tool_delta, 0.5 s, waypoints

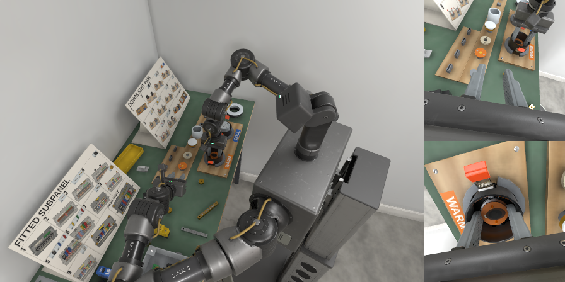R -8 990 796, 1 100 0, -96 1 29, 41. L -150 863 587, 17 54 82, 98 0 -20, 30. Base. Camera 1024, -2 75 66, 100 2 0

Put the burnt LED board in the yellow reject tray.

R499499444499500500498 L500501500500499500500 B500500500
